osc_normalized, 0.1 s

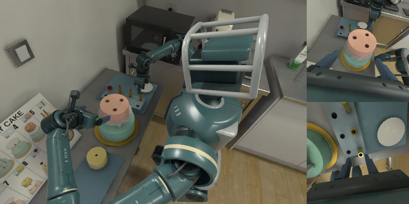R 365 -244 955, 1 -1 -100, -7 -100 1, 41. L 443 100 1080, -4 -77 -64, -100 6 -1, 110. Base. Camera 125 456 1642, 15 -67 -73, -94 -32 10

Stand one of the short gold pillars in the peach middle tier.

[0.001, 0.005, 0.002, 0.000, 0.000, 0.000, 0.26, 0.000, 0.000, 0.000, 0.000, 0.000, 0.000, -1.00, 0.000, 0.000, 0.000]
